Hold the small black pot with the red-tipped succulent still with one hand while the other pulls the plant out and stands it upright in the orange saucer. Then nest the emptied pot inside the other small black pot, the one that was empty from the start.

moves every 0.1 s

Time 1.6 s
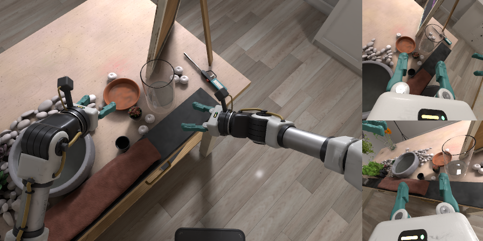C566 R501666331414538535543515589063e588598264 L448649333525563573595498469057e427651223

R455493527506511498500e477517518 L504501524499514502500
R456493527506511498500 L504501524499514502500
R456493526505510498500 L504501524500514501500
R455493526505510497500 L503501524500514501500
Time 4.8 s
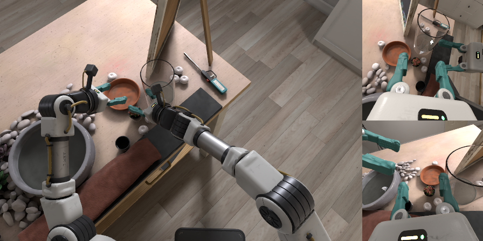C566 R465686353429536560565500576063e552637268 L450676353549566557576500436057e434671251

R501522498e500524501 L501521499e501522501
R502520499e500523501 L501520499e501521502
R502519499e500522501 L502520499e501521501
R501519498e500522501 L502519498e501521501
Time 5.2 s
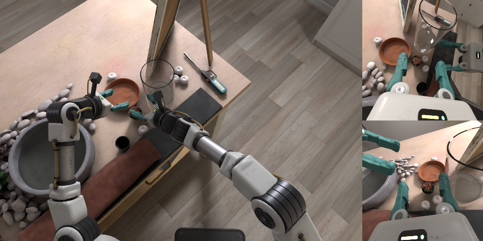C566 R465695353429536560565500576063e552646268 L450685353549566557576500436057e434680251

R501519498e500522501 L501518498e501520501
R501518498e500522501 L501518499e501519501
R501519498e500523501 L501519499e501520502
R502521498e500524501 L501521499e501522501
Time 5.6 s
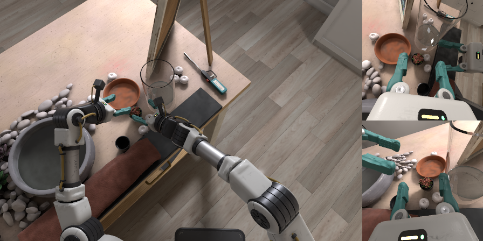C566 R465704353429536560565500576063e552654268 L450693353549566557576500436057e434689251

R502522499e500525501 L501522499e501523501
R501522499e500525502 L501522499e501524501
R501521498e500523502 L501520498e501522501
R501519498e500522501 L502518498e501520501
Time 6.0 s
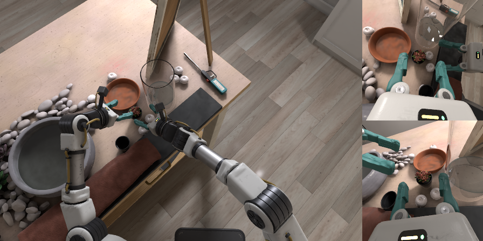C566 R465713353429536560565500576063e552664268 L450703353549566557576499436057e434698251

R501517498e501522501 L502517499e501519502
R501513499e503521502 L501514499e501518503
R501508499e502515502 L501509499e501512502
R501504498e501508501 Le501506501
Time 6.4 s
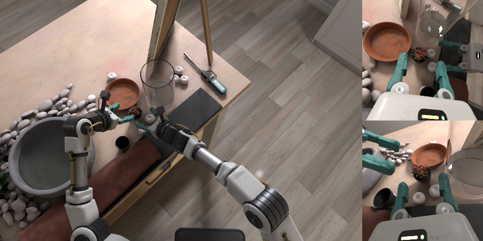C566 R465718353429536560565500576063e553671268 L450708353548566557577500436057e434705252

hold
hold
hold
L501500499
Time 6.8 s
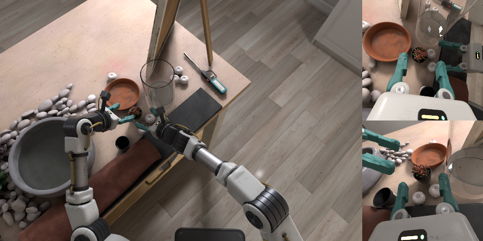C566 R465718353429536560565500576063e553672268 L450708353548566557577500436057e435706252

L501500499
R493504504 L504506502
R484511510 L508513507
R479516513 L510518511500500501500
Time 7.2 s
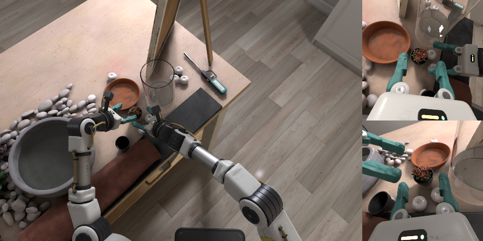C566 R460722356429536560564500576063e552678271 L452712355549566557576500436057e435707253

R479515514 L510519511
R487511512501500501500 L510519509
R496508510501500501478 L510518509
R499504504 L508514508
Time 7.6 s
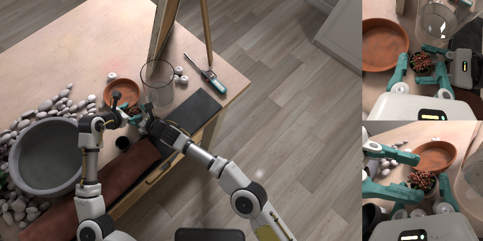C566 R454726361429536560564500577063e549697276 L455720360548567557576500435057e437710255

L506510505
L504506502
R502499497500501500500
hold
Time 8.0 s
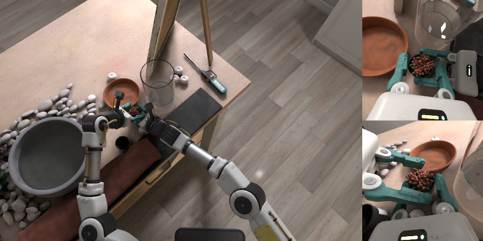C566 R454727361429536561565500576047e549698276 L456723361548567557576500435057e437711256

R502499498 L501498499500500500480
hold
R502499498500500500490 L501499499
hold
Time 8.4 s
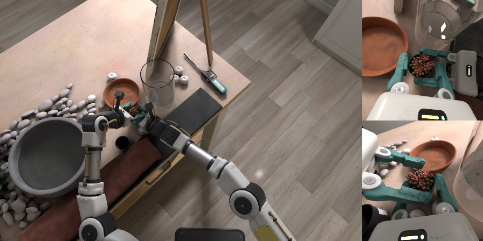C566 R454727361429536561565500576047e549698276 L456723361548567557576500435047e437711256

hold
hold
hold
hold
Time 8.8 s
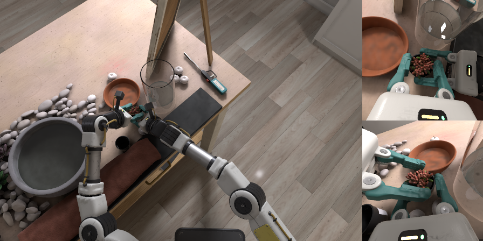C566 R454727361429536561565500576046e549698276 L456723361548567557576500435044e437711256

L501499499501500500490
hold
hold
hold
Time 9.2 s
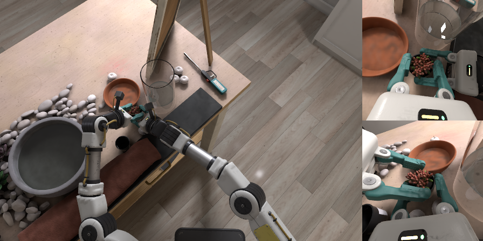C566 R454727361429536561565500576046e549698276 L456723361548566557576500435044e437712256

hold
R502499497
R502498496
hold
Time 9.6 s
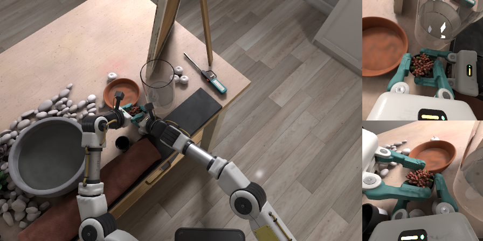C566 R454727361429536561565500576046e549698276 L456723361548566557576500435044e437712256

L501499499500500501500
hold
hold
L501495499
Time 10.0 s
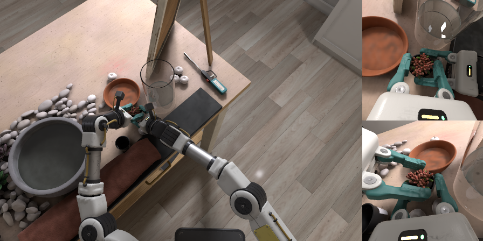C566 R454727360429536561565500576046e549697276 L456723361548567557576500435044e437711256

L501490499
L501483499
L501478499
R502499498 L501474499
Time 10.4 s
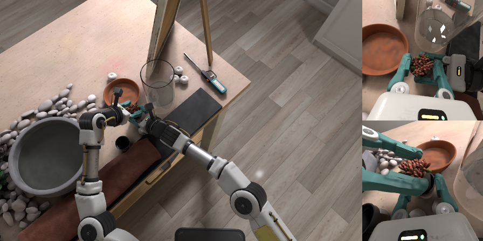C566 R454727360429536561565500576046e549697276 L456716361548567557576500435044e438708257

L502473499
L502481499
hold
hold
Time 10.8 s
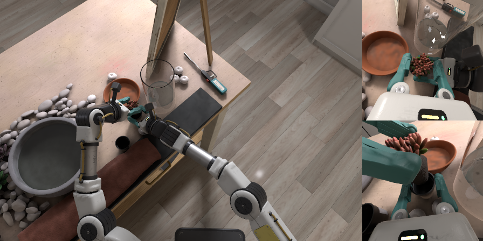C566 R454727360429536561565500576046e549697276 L456710361548567557576501435044e439704258

hold
L497499504500496500500
L493499511500490500500
L489499517500485500500
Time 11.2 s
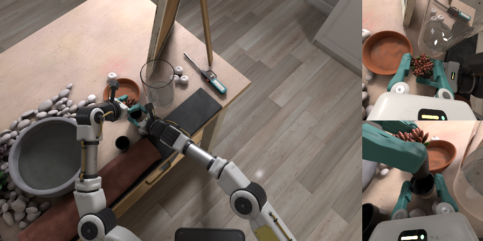C566 R454727360429536561565500576046e549697276 L454710365543567561582500443044e439703259

L487498520501482500500
L485498521501481500500
L485499522501481501500
L485498522500481501500
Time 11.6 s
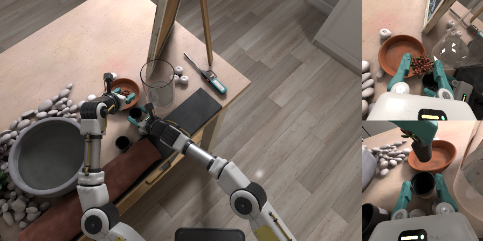C566 R454727360429536561565500576046e549697276 L448710374525567570594500466044e442700262

L485498521500480500500
L485498521501480500500
L485500520501481501500
L489508516501485501500
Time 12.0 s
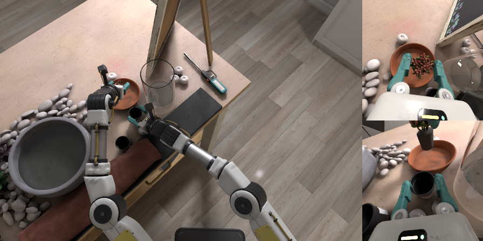C566 R454727360429536561565500576046e549697276 L441711383506567574600500492044e448696268

L493518510501489501500
L497522504
L499522500
L500516498
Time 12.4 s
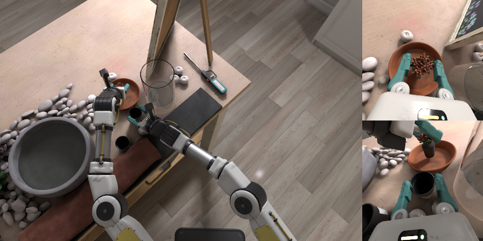C566 R454727360429536561565500576046e549697276 L439720385500566575600500499044e448699269

L502510498
hold
hold
hold
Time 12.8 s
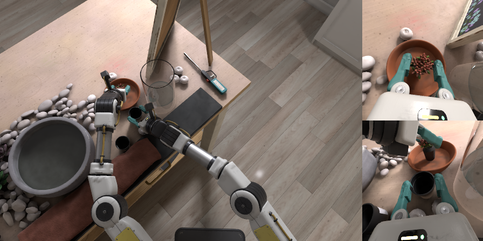C566 R454727360429536561565500576046e549697276 L439722385501566575600500499044e448701269

hold
hold
L501499499500499500522
hold
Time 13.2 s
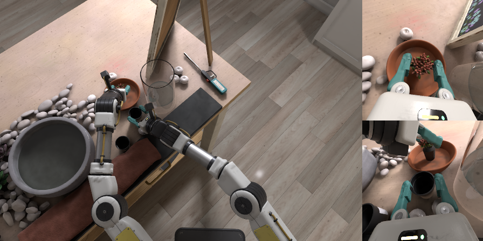C566 R454727360429536561565500576046e549697276 L439722385500566575600500500044e448701269

hold
hold
hold
hold
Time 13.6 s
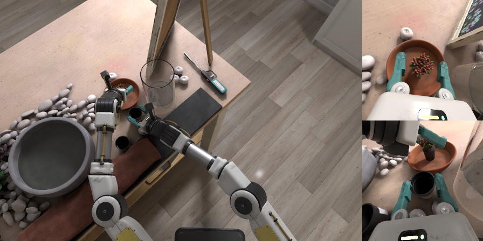C566 R454727360429536561565500576046e549697276 L439722386500566575600500500066e448701269

hold
hold
hold
hold
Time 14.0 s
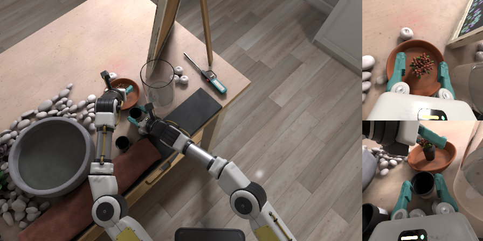C566 R454727360429536561565500576046e549697276 L439722386500566575600500500066e448701269

hold
hold
L501498498
hold
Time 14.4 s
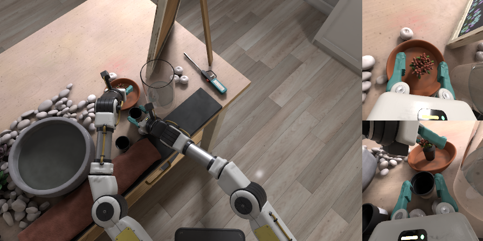C566 R454727360429536561565500576046e549697276 L439722385500566575600500500066e448701269

hold
L501499498
hold
R502497497 L501496497
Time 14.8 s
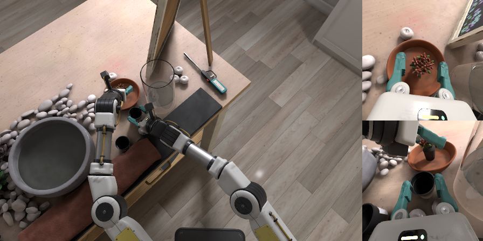C566 R454727360429536561565500576046e549697276 L439722385500566575600500500066e447701269

R502487497 L502483491
R501476497 L501469483500500500506
R500468493500499500500 L501463475
R498465486500498500500 L501463470e485489479
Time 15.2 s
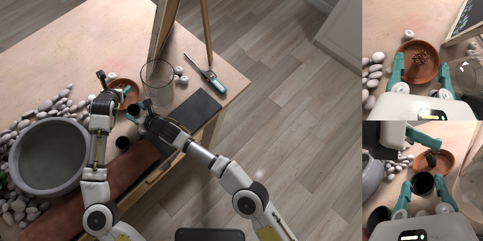C566 R454717359429536560564500577046e550693276 L439710378500566575600501500072e443696264

R492474470500495500500 L501465466
R487486455500493500500 L501468466
R485496447500491500500 L501479477
R486499446500491500500 L501491490
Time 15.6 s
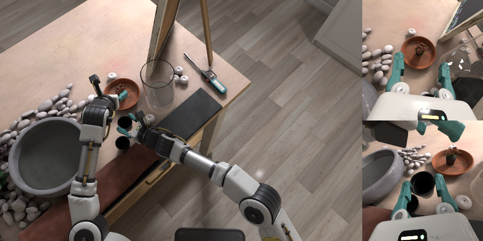C566 R448711342423535553556500583046e552678271 L439700367500566575600501500072e438692254

R489500454500493500500
R492499465499495500500
R495499479499497499500
hold
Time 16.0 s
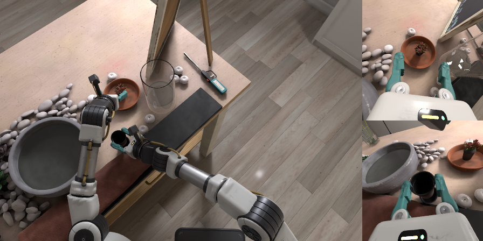C566 R445711330420536547551500586046e548668262 L439700367500566575600500500072e438692254

hold
hold
hold
hold
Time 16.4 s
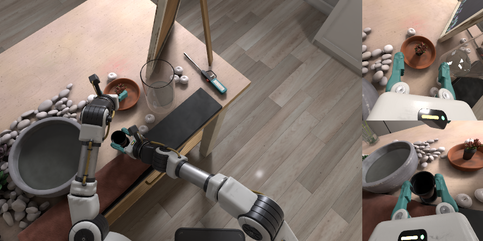C566 R445711330420536547550500586046e548669262 L439700367500566575600500500072e438692254

hold
hold
hold
R500507498
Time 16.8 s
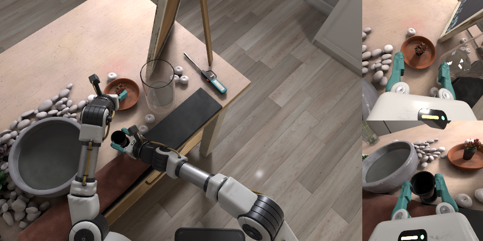C566 R445711330420536547550500586046e548669262 L439700367500566575600500500072e438692254

R500514498
R501516499
R502515499501500500500
R502513499
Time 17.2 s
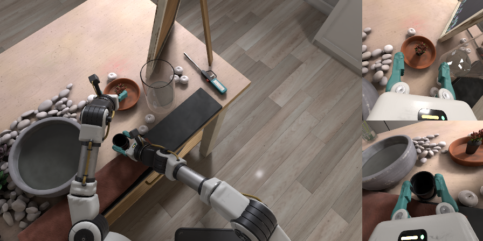C566 R444719330419536547550500587046e544670260 L439700367500566575600500500072e438692254

R501510499
hold
hold
R501504499
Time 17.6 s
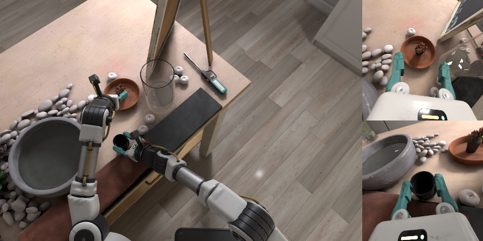C566 R444720330419535547550500586046e542671259 L439700367500566575600500500072e438692254

hold
R501504499499500500520
hold
hold
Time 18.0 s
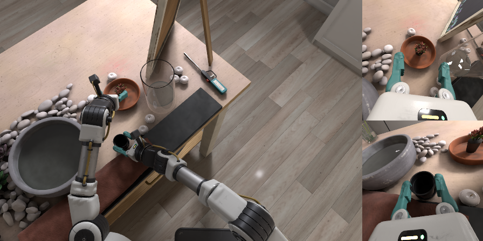C566 R445721330419535547550500586052e542671259 L439700367500566575600500500072e438692254

R501503499500500499500
hold
hold
R503496497
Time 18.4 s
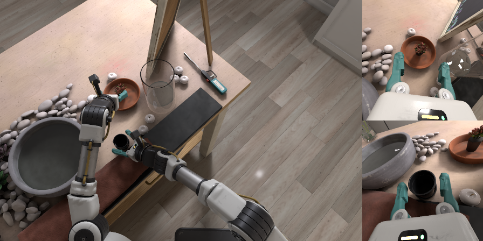C566 R445721330419535547550500587066e542671259 L439700367500566575600500500072e438692254

R511487492
R521475487500500500506
R527467483
R529466482
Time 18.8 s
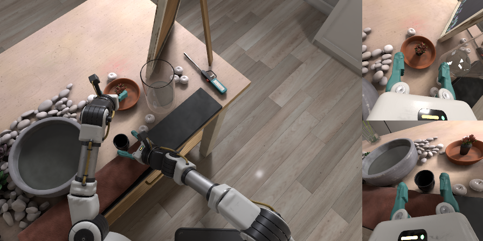C566 R453710325419535547550500586066e548661254 L439700367500566575600500500072e438692254

R530466481
R528468483
R518479488
hold
